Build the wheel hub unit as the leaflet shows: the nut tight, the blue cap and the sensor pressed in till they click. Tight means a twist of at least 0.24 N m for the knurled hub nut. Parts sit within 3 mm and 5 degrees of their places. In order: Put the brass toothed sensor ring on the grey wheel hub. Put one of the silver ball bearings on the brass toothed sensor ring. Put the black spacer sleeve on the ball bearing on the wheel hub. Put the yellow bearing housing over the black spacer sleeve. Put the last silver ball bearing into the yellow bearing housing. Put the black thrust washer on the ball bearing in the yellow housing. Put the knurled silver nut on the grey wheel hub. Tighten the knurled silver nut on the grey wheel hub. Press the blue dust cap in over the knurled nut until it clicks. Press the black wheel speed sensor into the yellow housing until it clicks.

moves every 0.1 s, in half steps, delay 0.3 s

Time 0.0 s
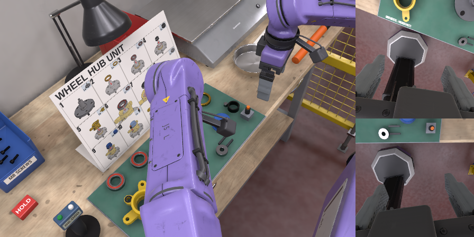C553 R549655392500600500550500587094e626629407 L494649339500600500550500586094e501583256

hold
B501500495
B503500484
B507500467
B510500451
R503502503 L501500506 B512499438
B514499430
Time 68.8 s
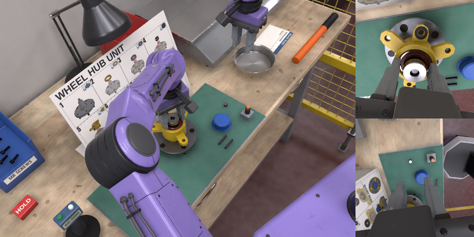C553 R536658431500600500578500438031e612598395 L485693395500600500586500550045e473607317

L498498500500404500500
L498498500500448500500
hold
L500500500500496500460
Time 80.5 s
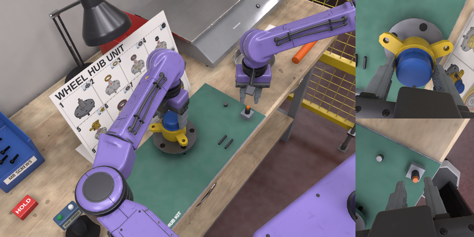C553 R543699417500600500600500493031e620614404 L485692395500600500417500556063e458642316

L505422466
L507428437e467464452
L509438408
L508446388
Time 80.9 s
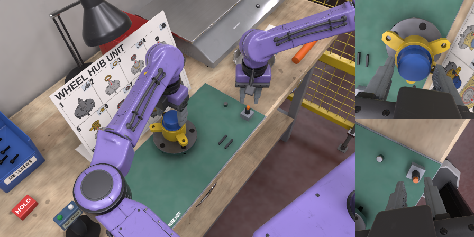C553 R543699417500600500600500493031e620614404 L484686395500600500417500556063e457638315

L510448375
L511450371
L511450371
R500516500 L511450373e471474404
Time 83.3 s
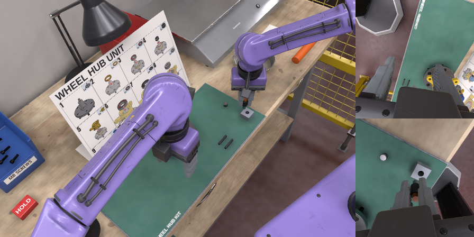C553 R538700416500600500600500495015e615615405 L490658340500600500417500556063e442621273

R377448480500476502500e392506474
R377448480500476502500e390508467
R375448480500476502500e389514459
R375452480500474500500e383524450
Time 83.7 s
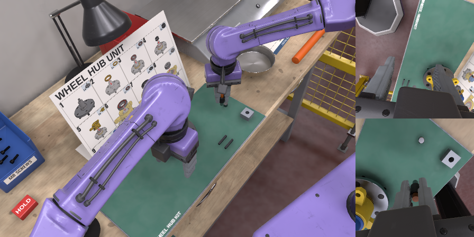C553 R519692413501600500600499509015e598613403 L489658340500600500417500556063e442621273

R373456481500474502500e378532439
R381476481500476502500e381546432
R399504485502480502500e393560431
R428538489502486502500
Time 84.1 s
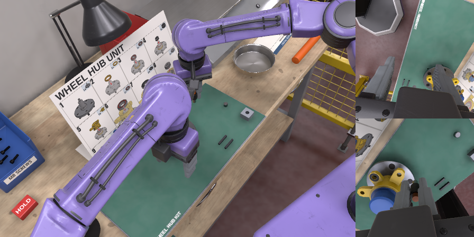C553 R498683410501600500597500523015e579615396 L489658340500600500417500556063e442621273

R460566494
R484566500
R498546502
hold
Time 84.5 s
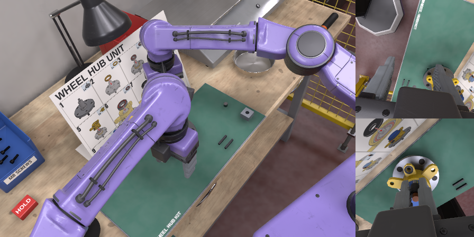C553 R482681407501600499594500534015e561624385 L489658340500600500417500556063e442621273

hold
R500500500
hold
hold
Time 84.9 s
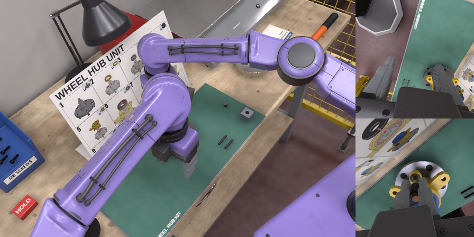C553 R478690407500600500593500536015e559629384 L489658340500600500417500556063e442622273

R500512502
R498524502
R498534500
R498536500
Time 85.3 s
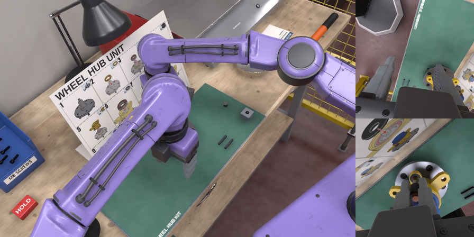C553 R478690407500600500593500536015e559629384 L489658340500600500417500556063e442622273

R500536500
R500534500
R500524500
hold
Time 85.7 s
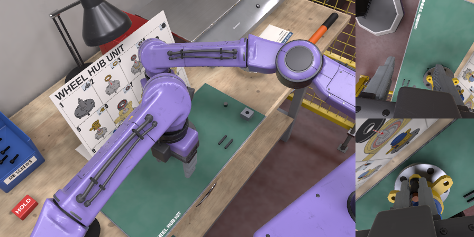C553 R478695407500600500593500536015e558631384 L489658340500600500417500556063e442622273

R500506500
R500500500
R500498500
hold
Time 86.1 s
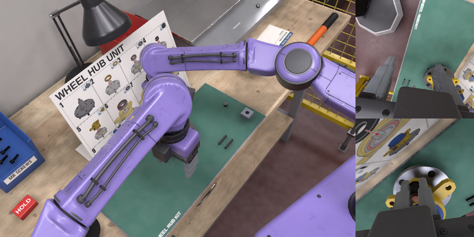C553 R478698407500600500593500536015e558632384 L490658340500600500417500556063e442621273

hold
hold
R500498500500500500514
R500498500500500500512
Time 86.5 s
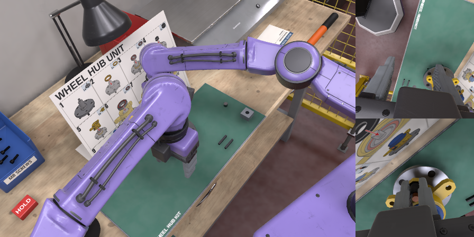C553 R478698407500600500593500536015e558632384 L489658340500600500417500556063e442622273

hold
hold
R500484500
R500456500
R500424500
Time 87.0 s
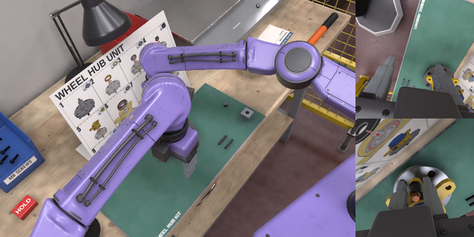C553 R478698407500600500593500536027e558632384 L489658340500600500417500556063e442622273

R502400498e505462493
R508388492e509454496
R517384482e517446502
R522390477500500500540
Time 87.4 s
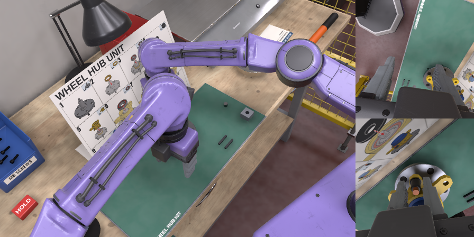C553 R478692407500600500593500536027e558629384 L489658340500600500417500556063e442622273

R521404473500500498540
R518430480500500498540
R509460486500500498527
hold
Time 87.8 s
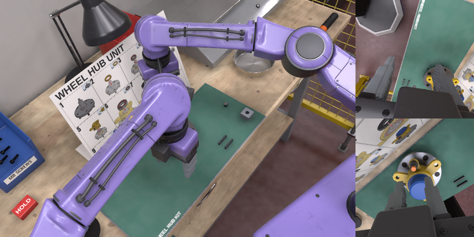C553 R480673405500600500593500536048e561620384 L489658340500600500417500556063e442622273

hold
R500500502498500500500
hold
R502500500
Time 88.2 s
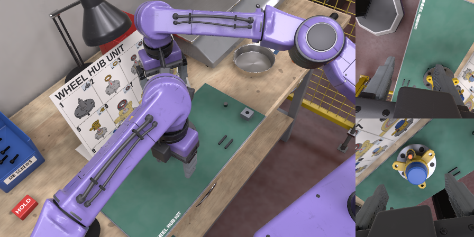C553 R482664402500600501593500536094e563615383 L489658340500600500417500556063e442622273

hold
hold
hold
hold
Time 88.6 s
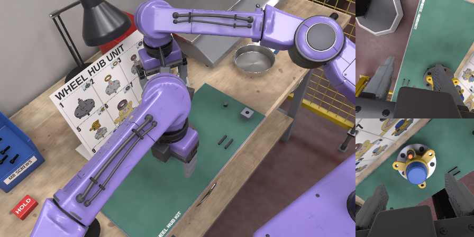C553 R482664402500600500593500536094e563615383 L489658340500600500417500556063e442622273

hold
hold
hold
hold
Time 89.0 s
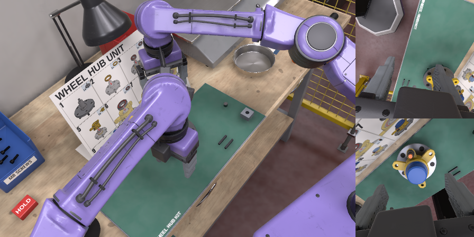C553 R482664402500600500593500536094e563615383 L489658340500600500417500556063e442622273

hold
hold
hold
hold
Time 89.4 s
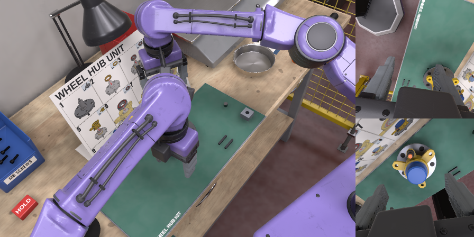C553 R482664402500600500593500536094e563615383 L489658340500600500417500556063e442622273

done
